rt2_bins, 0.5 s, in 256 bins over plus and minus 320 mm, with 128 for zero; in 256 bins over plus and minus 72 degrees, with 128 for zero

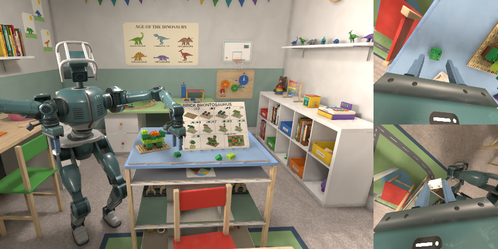R 327 -249 131, 1 -1 -100, -97 -22 0, 30. L 591 302 70, 0 -1 -100, -98 17 0, 54. Base. Camera 1491 -465 584, -70 65 -31, 68 73 0

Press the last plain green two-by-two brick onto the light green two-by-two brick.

0 128 128 128 128 128 128 254 129 128 120 129 128 127 129 128 128 128
